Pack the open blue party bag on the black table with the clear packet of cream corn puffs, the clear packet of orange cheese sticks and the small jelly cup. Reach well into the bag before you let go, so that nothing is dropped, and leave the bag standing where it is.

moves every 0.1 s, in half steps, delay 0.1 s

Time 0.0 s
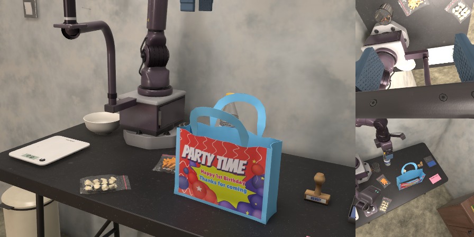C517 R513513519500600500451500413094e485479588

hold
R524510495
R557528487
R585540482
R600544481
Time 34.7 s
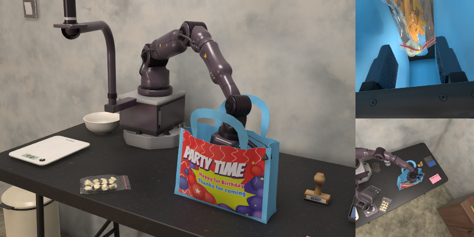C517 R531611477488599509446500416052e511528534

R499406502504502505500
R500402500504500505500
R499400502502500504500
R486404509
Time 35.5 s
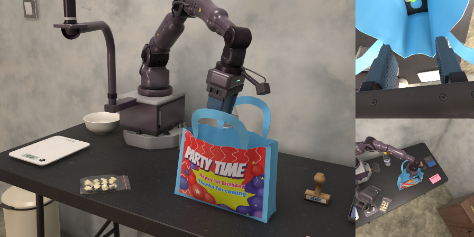C517 R525572482483598511446500416052e506508544

R404514547500480497514
R395534542498468496500
R392544533498460496513
R388546522499456494500
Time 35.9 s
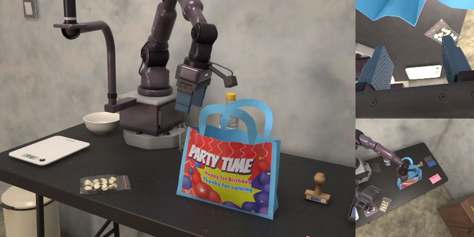C517 R505574491484598507459500409066e496495554

R383546514501452496512
R385548508501450496500e459498495
R387550502501452496503e476508485
R391558500500458497500e488520472
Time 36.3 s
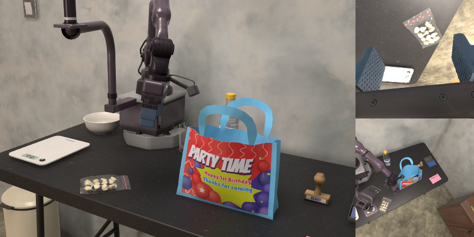C517 R480584494486599501493500400091e485492555

R401568500498464499500e489530460
R418582500500474500500e489542450
R433588501500484500500e490552446
R453582500500490500500e496552450
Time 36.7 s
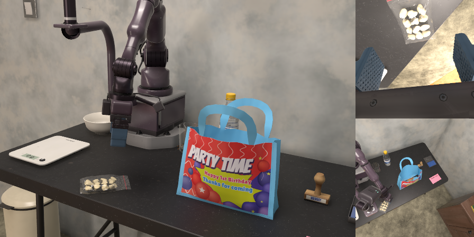C517 R459599494488599498519500402094e482499547

R469570502e499546460
R484550501e503534472
R492532501e505522484
R498516499
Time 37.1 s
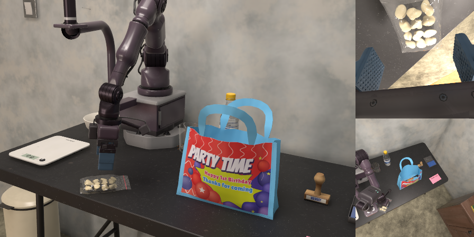C517 R451614495488599498523501403094e482509538

R500504500
hold
hold
hold
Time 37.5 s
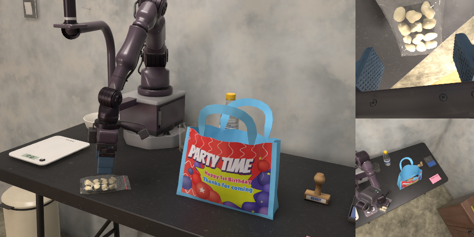C517 R451616495488599497523500403094e482510537

hold
hold
R498522499e504516488
R498544496e504534478
R498552496e500540476
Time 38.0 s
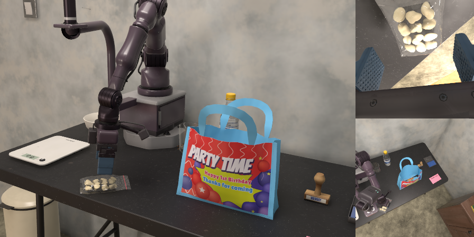C517 R451618495488599498523500403094e482511536

R498548496e501536478
R498540499e502530484
R498530499e504524488
R500518500
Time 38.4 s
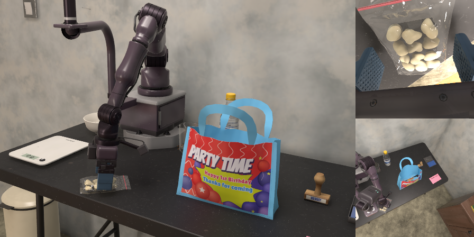C517 R450628494488599498523501403094e483520531

R500512500
hold
hold
R500500500500500500460
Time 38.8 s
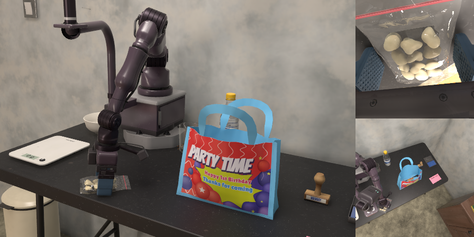C517 R450631494488599498523500403094e483522530

R500500500500500500460
R500500500500500500460
R500500500500500500490
R500500500500500500490
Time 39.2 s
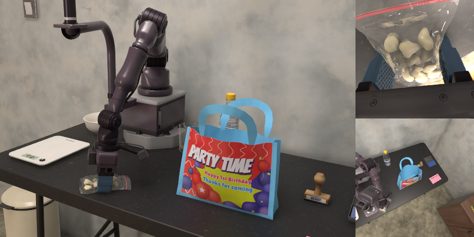C517 R450631494488599498523500403051e483522530

R500500500500500500490
R500500500500500500490
R500500500500500500490
R500500500500500500490
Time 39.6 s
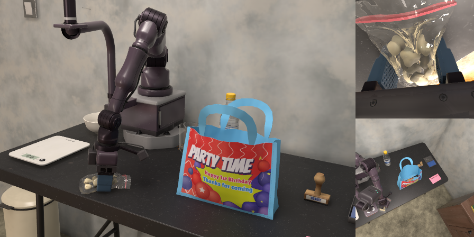C517 R450631494488599498523500403048e483522530

R500500500500500500490
R500500500500500500490
R500500500500500500490
R500500500500500500490
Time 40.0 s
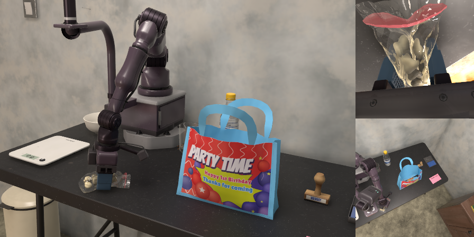C517 R450631494488599498523500403030e483522530

R500500500500500500490
R500500500500500500490
hold
hold
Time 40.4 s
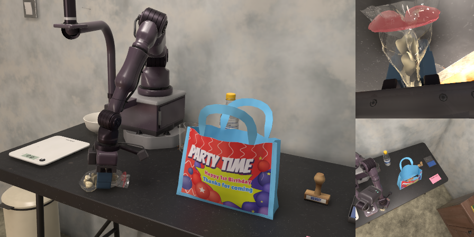C517 R450631494488599498523500403014e483522530

hold
R503472500500500500496
R507442500
R514420501
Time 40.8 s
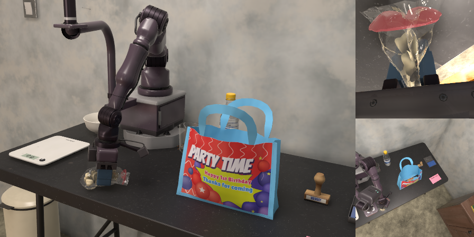C517 R451627494488599497523500403014e483520531

R520410502
R536402504
R551398505
R567400507500502500500e553444563
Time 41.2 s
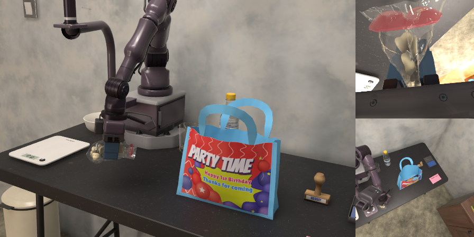C517 R457607495488599497523500403014e489507539

R579406510500506500500
R591416511500512500500
R599424510502518501500
R607434509502528501500
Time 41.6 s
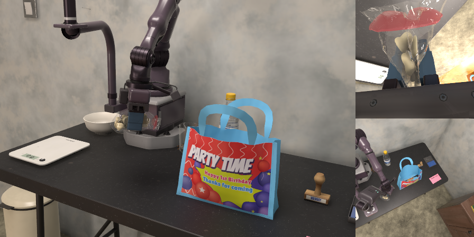C517 R475588497488599497517499401014e499496554

R612444505500534500500
R617456496500538500500
R618466487502540501500
R620478478502542501500e560534496
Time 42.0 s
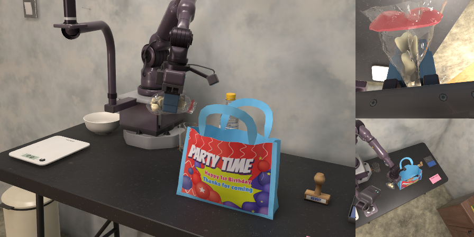C517 R499576497487599501491500400014e509493563

R620490468500542500500
R614504462498536499500
R607514459498530499500
R587520462500522500500
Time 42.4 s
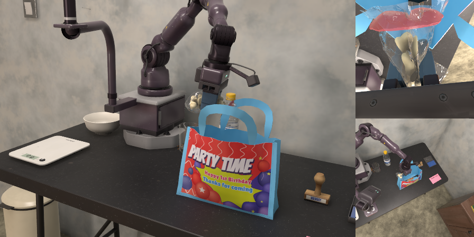C517 R524575490487599505463500407014e521503560

R566522467500516500500
R542520476500510497500
R523516485
R510508493
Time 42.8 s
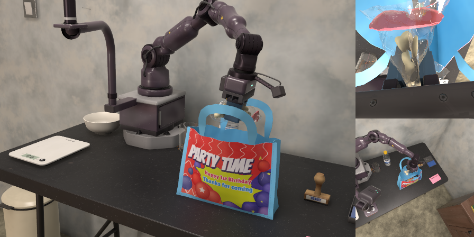C517 R537579484488599507454500411014e526514553

hold
hold
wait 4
R500520497
R498542496
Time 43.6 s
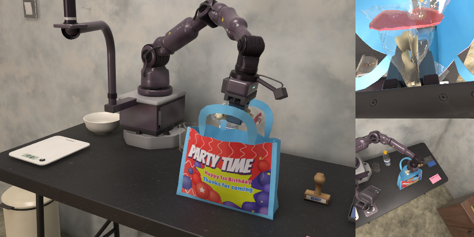C517 R538579484488599506454500411014e526515552

R496554495500502500500
R496556495e513530489
R498558496500502500500
R498558496
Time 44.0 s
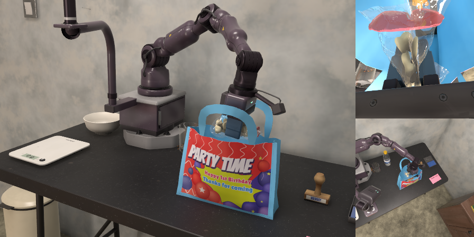C517 R537590482488599507453500412014e527520550

R496558495500502500500
R496558492500504500500
R494556491499506502500
R493554490
